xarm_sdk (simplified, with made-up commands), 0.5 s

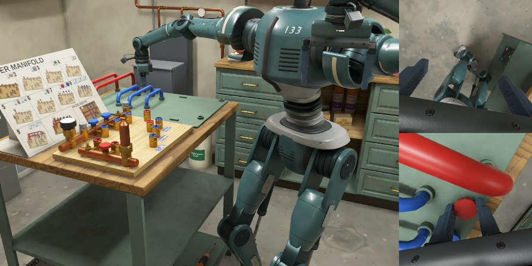R 126 -814 891, 0 1 -100, -41 -91 -1, 32. L 270 309 1186, 0 1 -100, 58 -82 0, 110. Base. Camera 968 781 1399, -55 -74 -39, -81 59 0
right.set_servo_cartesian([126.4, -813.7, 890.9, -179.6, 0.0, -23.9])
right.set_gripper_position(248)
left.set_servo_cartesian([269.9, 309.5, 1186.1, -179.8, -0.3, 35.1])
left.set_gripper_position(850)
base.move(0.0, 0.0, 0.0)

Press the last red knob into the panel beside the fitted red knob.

right.set_servo_cartesian([131.7, -808.3, 950.6, -179.7, 0.1, -23.9])
right.set_gripper_position(172)
left.set_servo_cartesian([269.9, 309.2, 1186.2, -179.8, -0.3, 35.1])
base.move(0.1, 0.1, 0.0)
